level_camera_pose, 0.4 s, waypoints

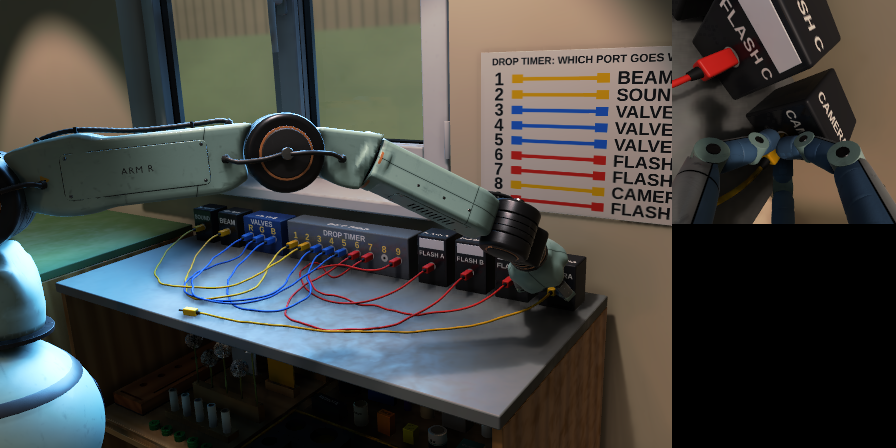R 352 432 1101, 47 60 65, 88 -40 -27, 3, tips 0 -13 146, 2 0 140, -13 6 145. Base. Camera 484, -2 27 96, 100 6 0
R588608525547560565588460473003t500500500i500500500m500500500 B500500500

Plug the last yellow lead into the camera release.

R588609524548559565587460472008t500498500i502501500m498501500
